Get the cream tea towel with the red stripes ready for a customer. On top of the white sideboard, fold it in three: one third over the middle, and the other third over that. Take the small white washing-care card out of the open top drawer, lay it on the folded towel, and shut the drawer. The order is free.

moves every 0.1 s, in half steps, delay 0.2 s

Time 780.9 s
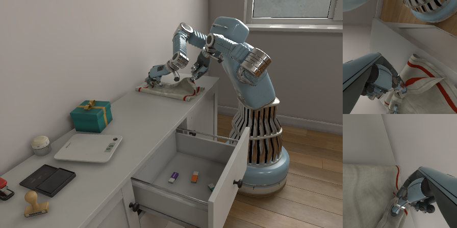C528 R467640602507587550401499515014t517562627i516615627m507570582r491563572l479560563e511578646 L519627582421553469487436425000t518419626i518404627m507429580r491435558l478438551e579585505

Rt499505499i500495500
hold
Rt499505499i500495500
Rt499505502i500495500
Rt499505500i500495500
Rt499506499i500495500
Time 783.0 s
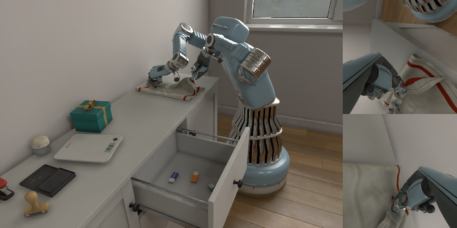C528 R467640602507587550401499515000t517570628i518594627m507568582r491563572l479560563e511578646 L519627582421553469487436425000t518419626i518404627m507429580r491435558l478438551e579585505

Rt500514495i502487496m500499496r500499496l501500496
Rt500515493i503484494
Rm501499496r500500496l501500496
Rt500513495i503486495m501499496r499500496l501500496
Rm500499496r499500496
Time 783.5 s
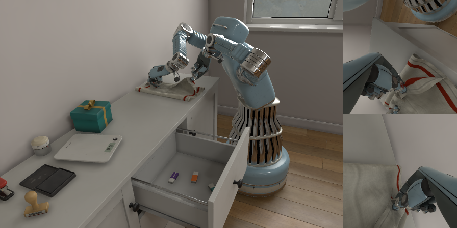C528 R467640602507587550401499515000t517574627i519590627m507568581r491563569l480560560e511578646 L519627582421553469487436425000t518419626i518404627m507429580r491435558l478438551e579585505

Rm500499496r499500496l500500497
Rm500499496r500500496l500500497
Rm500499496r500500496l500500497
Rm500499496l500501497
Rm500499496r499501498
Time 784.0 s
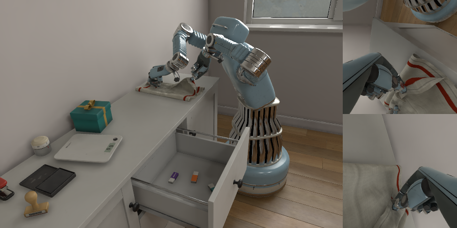C528 R467640602507587550401499515000t517574627i519589626m507568578r491562563l479561554e511578646 L519627582421553469487436425000t518419626i518404627m507429580r491435558l478438551e579585505

Rm500499496r499502498l500501498
Rm500499496
Rm500499496l501501499
Rm500499496r500502499
Rm500500496
Rm500500496
Rm500500496
Rm500500496
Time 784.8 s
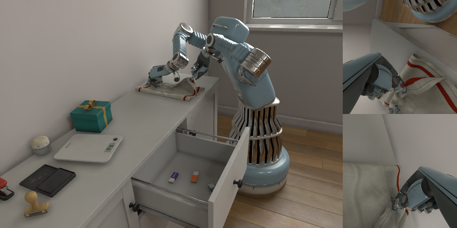C528 R467640602507587550401499515000t517574627i519589626m507569571r490565558l478563551e511578646 L519627582421553469487436425000t518419626i518404627m507429580r491435558l478438551e579585505

R500494500
R500488500
R502482499m500499498
R502478501
R501476502
R500476500
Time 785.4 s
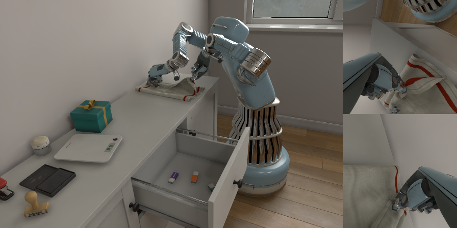C528 R467638602507587550401499515000t517574627i519589626m507569567r490565558l478563551e512577646 L519627582421553469487436425000t518419626i518404627m507429580r491435558l478438551e579585505

hold
R500494500
hold
hold
hold
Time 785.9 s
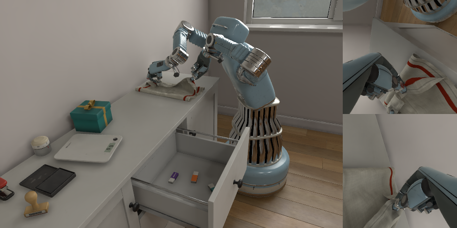C528 R467633602507587550401499515000t517574627i519589626m507569567r490565558l478563551e513576647 L519627582421553469487436425000t518419626i518404627m507429580r491435558l478438551e579585505

R499494498496500501500 L499496498501496498500
R496486495490502503500 L496492495505488496500
R491472492482504503500 L491484492507478496500
R488462489476504505500 L488480487508472493500
R486458488473506506500 L485476486510468491500
R485456486473506506500 L485476484512466490500
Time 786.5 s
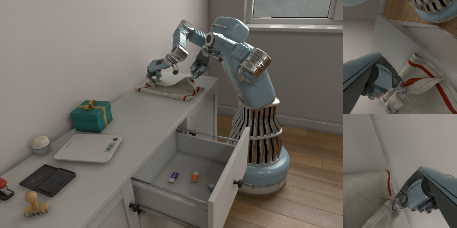C528 R466630601506590543401498517000t517574627i519589626m507569567r490565558l478563551e513575648 L518625581425556464492439422000t518419626i518404627m507429580r491435558l478438551e579584505

R485456486470506505500 L485476484512464492500
R486456488470506505500 L485474484510464493500
R487456485471504507500 L483474484510464493500
R485456486473506506500 L482476482512464490500
R485460486473506506500 L484476482512466492500
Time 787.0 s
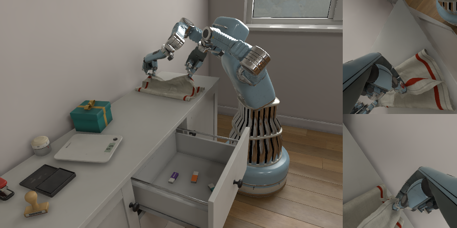C528 R461619596503598517403499523000t517574627i519589626m507569567r490565558l478563551e514572653 L515619576445566449513447416000t518419626i518404627m507429580r491435558l478438551e578583506

R487466485473506506500 L484478482513466494500e494500502
R487472485473508506500 L485482484513464496500
R487476485475508506500 L487484483516464497500
R489478483476508505500 L486484481516466497500
R489478484476508505500 L488484481516466497500
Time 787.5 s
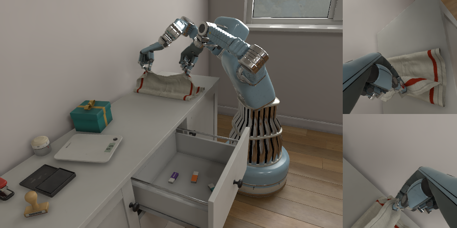C528 R457609590498600491404501529000t517574627i519589626m507569567r490565558l478563551e514571656 L511614570469577444538456419000t518419626i518404627m507429580r491435558l478438551e577582507

R489480483475506506500 L486486481516466497500
R487480485475508506500 L486486481514466498500
R490482486475508506500 L489486483514468498500
R493486490475508506500 L492490486514470498500
R500504506475510506500 L497500497512474498500
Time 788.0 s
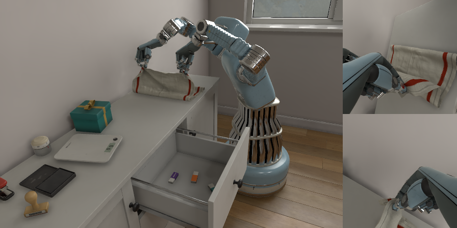C528 R453603584492595469407504535000t517574627i519589626m507569567r490565558l478563551e514571657 L508611565489585449562466429000t519419626i518404627m507429580r491435558l478438551e578582507

R509524524474514504500 L504512507508482500500
R519544542471516502500 L512526519504490501500
R529556554470518503500e495518575 L519534528502496499500
R530564560471518500500e498522576 L520536532501498498500
R530564560473518500500e497528568 L520538532
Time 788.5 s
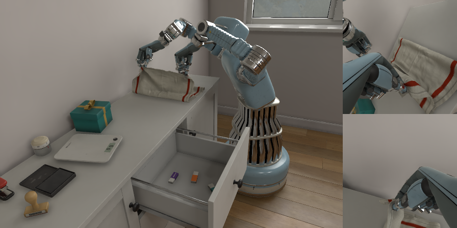C528 R454606587484584448411510544000t517574627i519589626m507569567r490565558l478563551e512574667 L508613566500590457575472440000t519419626i518404627m507429580r491435558l478438551e579582506

R529562556475518499500e499528561 L520540532504498499500
R528560552477516499500e503524553 L520544532
R527558548482514497500e501528546 L519546530504498499500
R524556545486514496500e501524539 L519548530503498497500
R523548541487512498500e504522534 L517542530503498497500e483498507
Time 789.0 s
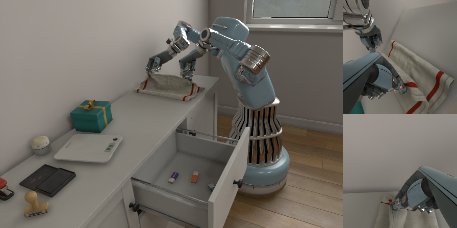C528 R461623601473567431419522554000t517574627i519589626m507569567r490565558l478563551e512581686 L514624574501591459576472441000t519419626i518404627m507429580r491435558l478438551e578582507

R522538539487510498500 L517536530
R520530540489510497500 L517528530
R519520534491510498500 L517518528
R514514525495508497500 L513510521
R509508516498504499500 L508506512
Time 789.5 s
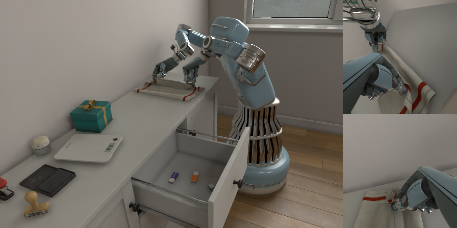C528 R467634613466558426425531559000t516574627i519589626m507569567r490565558l478563551e513587696 L518635583503592460576472442000t519418626i518404627m507429580r491435558l478438551e574581509

L504504507
R501500504
L502500499500498500500
hold
hold
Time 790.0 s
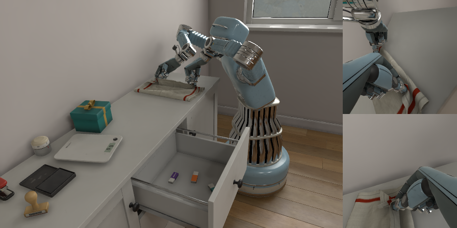C528 R469636617464556426428533560000t516574627i519589626m507569567r490565558l478563551e514588699 L520636586503592460576472442000t519418626i518404627m507429580r491435558l478438551e572579511

hold
R502500499499506498500 L500498500500502500500
R504500501499514496500 L501498502499504498500
R506498500498524492500 L503500503499506498500
R508500500497530490500 L504502505498508499500
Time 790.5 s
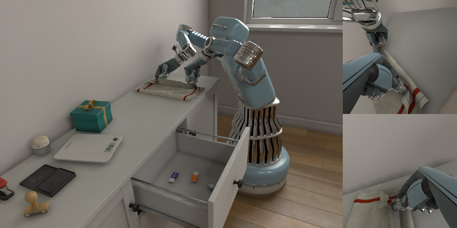C528 R470637617462557427430534563000t516574627i519589626m507569567r490565558l478563551e514588698 L520636586503592460576472442000t519418626i518404627m507429580r491435558l478438551e573579511

R508500500497534490500 L506502505498510499500
R508500500497534490500 L504500507499510498500
R508498500497534490500e490484453 L504500507499510498500
R508500500497536490500e495476456 L504500505498510499500
R510500499495536491500e501470456 L506500505498508499500
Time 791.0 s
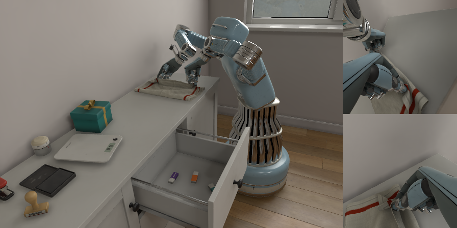C528 R471637617448559438454541578000t516574627i519589626m507569567r490565558l478563551e510586687 L521637588502591459571470436000t519418626i518404627m507429580r491435558l478438551e572579511

R510502499495534491500e504472457 L506500507497508497500
R508500500496534493500e506472457 L506500507499510496500
R506500500496536493500e508472456 L506500505499510498500
R506500500496536493500e508476458 L506502505498508499500
R506502500496534493500 L506502505498508499500
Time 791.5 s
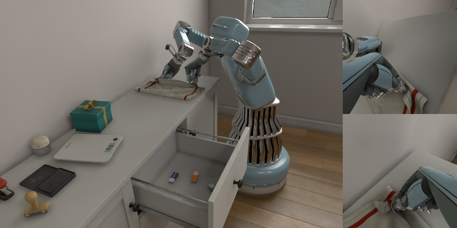C528 R473637618434561456485547587000t516574627i519589626m507569567r490565558l478563551e510579675 L522637589500590457564467430000t519418626i518404627m507429580r491435558l478438551e571578512

R504502499496526495500e503492474 L505502503499508498500
R502500499497516497500 L504500501
R500498500498508499500 L502500501499502498500
R499500502
hold
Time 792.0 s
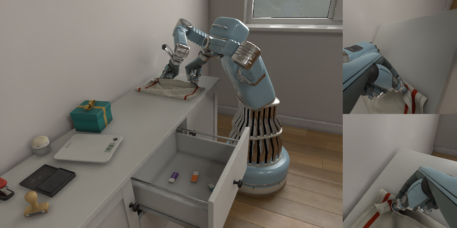C528 R474637618429563470508550586000t516574627i519589627m507569567r490565558l478563551e511575667 L522637590498590456559466427000t519418626i518404627m507429580r491435558l478438551e571579512

L504500499
hold
Li503515495m500501497
R497500503t501508498i501496498m500500502r500500502l501500502 Lt498496498i501508497r500500502l501500502
R498500507t500497502i498513501m500500506r500500505l501498507 L504500499t498508502i500493500m500502499r500500505l501501503
R497500509t501492501i498523501m500500508r500498510l501499507 L506500500502500499500t498516501i499483500m500502501r500503510l502501509
R495502512t501491500i497526501m500499512r500499507l501499508 L508500500t498515501i499481500r500501511l501501506
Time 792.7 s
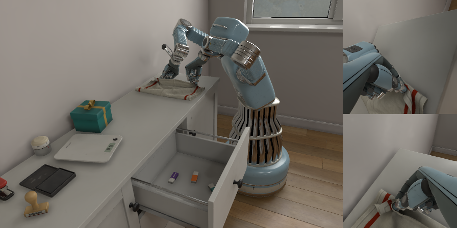C528 R474637619429563470508550586000t515574627i519590627m507570568r491565559l479563552e511575667 L522637590498590456559465427000t519419626i518403627m507430580r491435559l478438552e570578512

R498502513i499515500m500497508 L506500500501502498500t498511501i499488500
R500500515t500497500m500500506r500500503l501499504 L506500500t498510501r500500503l500500502
R500498515l501500502 L506500500501502498500t499506501r500500502l501500502
R498498515502500499500t500500499r500500503 L510500499503502497500t500504499l501500502
R495498518502496499500t500501498r500500502e506494513 L515498500503506495500t501495498l501500502
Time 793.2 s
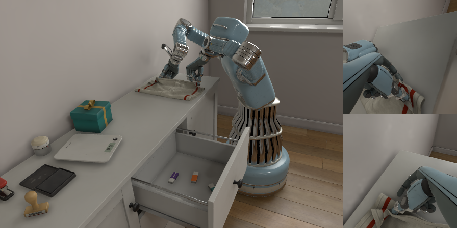C528 R473638622428563470508550586011t516564629i516616628m507568580r491563568l479561561e511575670 L524637590499590457557465426012t516437629i517385627m507431581r491437570l479439560e571579511

R492498521502494499500 L520498498505508494500t500496498
R489496526503492497500 L527498498504510493500
R486498529503488497500 L530498495505512490500
R488494531503486497500 L528492496507510489500t499499500
R492486529505486496500 L525486494509508489500
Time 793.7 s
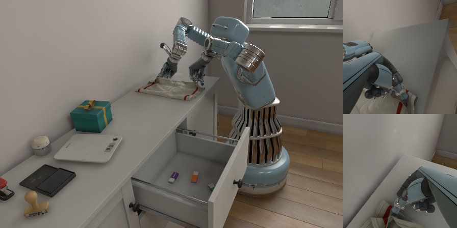C528 R471637628431565468505548587014t517562627i516616628m507570582r491563571l479561563e513575675 L530637590501592460550465421013t517438627i517385627m507430581r491437572l479439562e574581509

R499472525507484494500 L519474492513504488500
R505462524507480494500 L511462488517498487500
R510462518507482496500 L507462489516496489500
R508470512505486496500 L504472493510496491500
R504484505 L501484496505498494500
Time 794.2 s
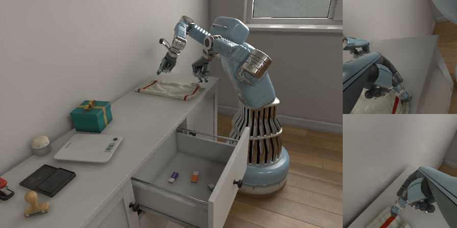C528 R471631635440570460492544589014t517562627i516616628m507570582r491563571l479561563e516574686 L535631588509595472543470415013t517438627i517385627m507431581r491437572l479439562e580586504

R501496502502498499500
L500500500500500500500
hold
hold
R507490504501496502500 L495498491501496502500t499506500i499493500
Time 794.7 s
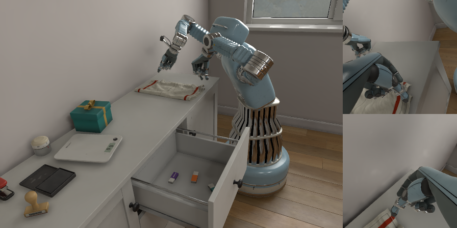C528 R472628635443571459488542590014t517562627i516616628m507570582r491563571l479561563e518573688 L535628588513596475543472414013t517438627i517385627m507431581r491437572l479439562e581587503

R515480508501492504500 L485498479501492504500t499517500i499482500
R525464513500486506500 L474494462502484508500t500524500i500472500
R533452519500478508500 L463494446503476510500t499524501i500475499
R541440525503472511500e551484560 L455490432503470511500t500518499i501484499
R546432528504470513500 L450488423502468514500
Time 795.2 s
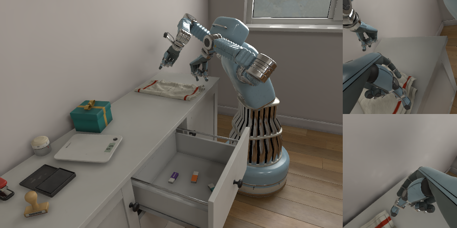C528 R475623637444570455479541589014t517562627i516616628m507570582r491563571l479561563e521572692 L531627581511597478552475418043t517456628i516361628m507431582r491437572l479439562e584589501

R543436527503472511500 L446490418503466516500t500506498i500498500
R538446522503476510500 L444490419503466516500
R525462515502482508500e524514537 L444490419503466516500
R516476510501488504500e511516524 L444490419503464516500
R507490504501496502500e503508510 L444490419503464516500e524516495
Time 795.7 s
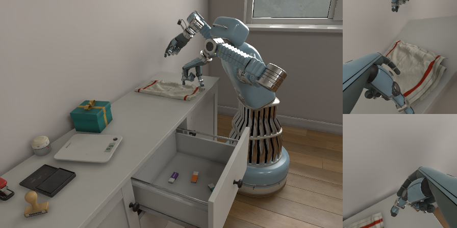C528 R487606644450565443453535581014t517562627i516616628m507570582r491563571l479561563e535570709 L516625561505599484577486437062t516470628i516350627m507431581r491437572l479439562e593598496

R502496501 L446490416503466516500
L453490414501466516500
L459496412501464516500
L470500407503464516500
L479502402503464516500
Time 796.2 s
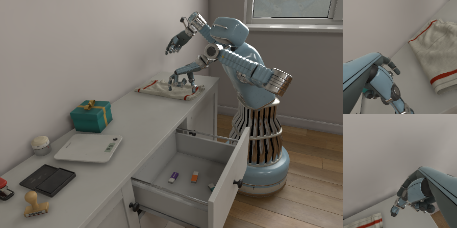C528 R488604644451565442450534580014t517562627i516616628m507570582r491563571l479561563e536572712 L502623538496599487594500465063t516471626i516350627m507431581r491437572l479439562e599603495

L485502400500464515500
L486506398500464515500
R500500500 L488506397500464515500e527514500
L488506397500464515500e523508501
L489506399500464515500e517506501
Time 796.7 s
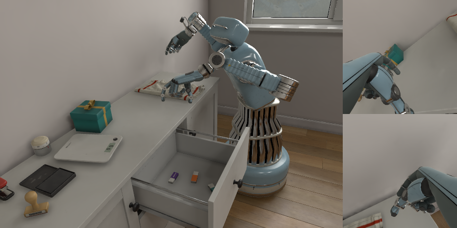C528 R488604644451565442450534580014t517562627i516616628m507570582r491563571l479561563e536572712 L497624511487598486599513498063t516471626i516350627m507431581r491437572l479439562e606609494

L489510399500464515500
L492518402502464512500
L497528407501464510500
L501544412502464508500
L506556417504462505500
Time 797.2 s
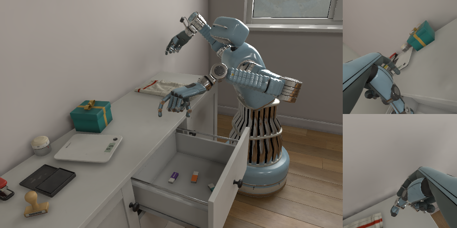C528 R488604644451565442450534580014t517562627i516616628m507570582r491563571l479561563e536572712 L494628483481597483592524531063t516471626i516350627m507431581r491437572l479439562e610611494

L509564418503462503500
L509566420503462503500e489492499
L510568422505462503500
L510568422505462503500
L507572427507466502500
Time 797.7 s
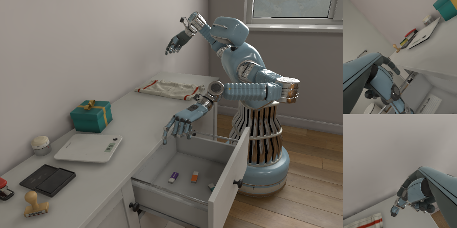C528 R488604644451565442450534580014t517562627i516616628m507570582r491563571l479561563e536572712 L496644461484597481575525561063t516471626i516351627m507431581r491437572l479439562e609612494

L504574436508470500500
L496578453509478495500
L488584468510486493500
L484588482514492492500
L481590491516498489500e397460527
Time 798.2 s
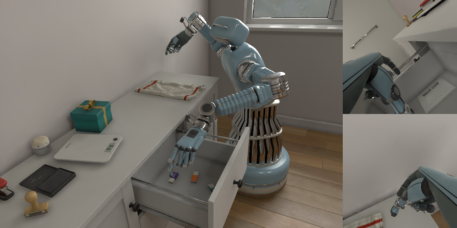C528 R488604644451565442450534580014t517562627i516616628m507570582r491563571l479561563e536572712 L497663445489598484557519580063t516471626i516351627m507431581r491437572l479439562e597606494

L480586496514500490500e398482530
L482582497512500492500
L487564498509500495500
L492546500505500496500
L495528504
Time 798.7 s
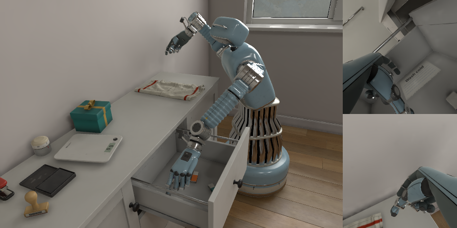C528 R488604644451565442450534580014t517562627i516616628m507570582r491563571l479561563e536572712 L493689442499600498556502583063t516471626i516351627m507431581r491437572l479439562e572599501

L497516503
L500506500
hold
hold
L499504496
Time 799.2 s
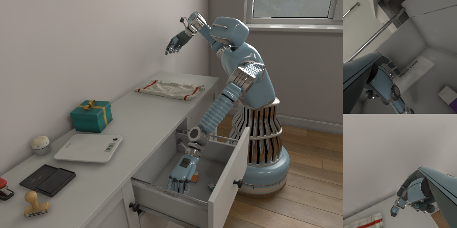C528 R488604644451565442450534580014t517562627i516616628m507570582r491563571l479561563e536572712 L492694442500600499556501583063t516471626i516351627m507431581r491437572l479439562e565602503

L498508492
L497512490
L498514492
L499514496
L500510500
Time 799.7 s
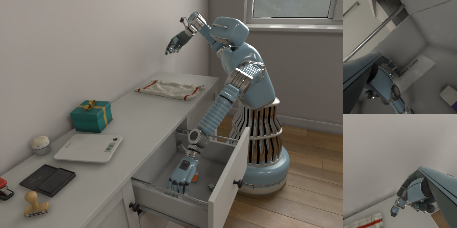C528 R488604644451565442450534580014t517562627i516616628m507570582r491563571l479561563e536572712 L492697440500600499556501583063t516471626i516351627m507431581r491437572l479439562e563604504

hold
Li501501501
Lt500497503i501506501
Lt500495501
Lt500493499i500506500
